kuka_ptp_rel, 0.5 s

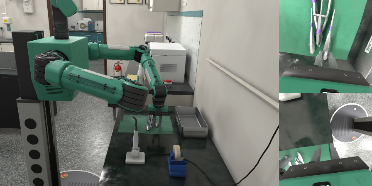R joints 81 21 -102 128 74 -84 18, 348 -25 866, 0 -1 -100, -100 -1 0, 30. L joints 88 18 -114 91 87 -66 -18, 570 42 803, -1 0 -100, 100 -4 -1, 21. Torso joints 630. Base. Camera 495 -1203 1421, -3 95 -32, 100 4 3

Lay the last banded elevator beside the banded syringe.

R: PTP_REL {A1 0.41, A2 0.03, A3 0.42, A4 0.22, A5 0.64, A6 -0.24, A7 0.04}
L: PTP_REL {A1 -0.96, A2 -0.33, A3 -1.17, A4 -0.11, A5 -0.98, A6 1.44, A7 0.50}
L: GRIP(36.2)
SET_torso({t1 -4.7})
